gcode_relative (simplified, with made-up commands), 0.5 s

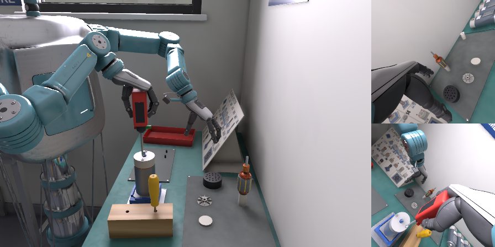R 384 38 346, 4 3 -100, 84 55 5, 36, tips 15 19 124, 23 70 125, 7 70 125. L 497 246 206, 0 0 -100, -100 -1 0, 96, tips 15 12 123, 24 -106 124, 6 -106 125. Base. Camera 832 -574 619, -40 83 -38, 90 44 1

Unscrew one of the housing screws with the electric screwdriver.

T1 G91 G1 X-0.2 Y-0.7 Z-20.6 A0.0 B0.0 C0.0 S21.0
